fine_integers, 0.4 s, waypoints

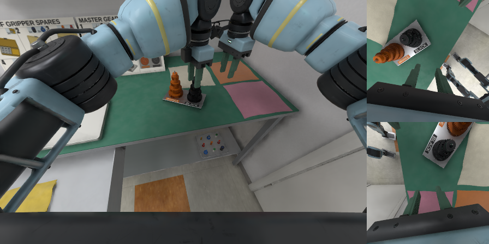R 657 -167 993, 0 -1 -100, 91 42 -1, 38. L 599 -38 991, 0 0 -100, -91 -42 0, 38. Base. Head 0 52. Camera 209 1 1242, 62 0 -78, 0 -100 0
65690,-16739,99261,-16963,-26431,107,3846,59942,-3767,99070,26456,-16935,-84,3831,0,0,0,0,8993

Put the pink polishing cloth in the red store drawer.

65729,-16842,99251,-17041,-26449,82,3846,59961,-3862,99058,26457,-16998,-54,3831,6873,-6430,-1454,11,8993
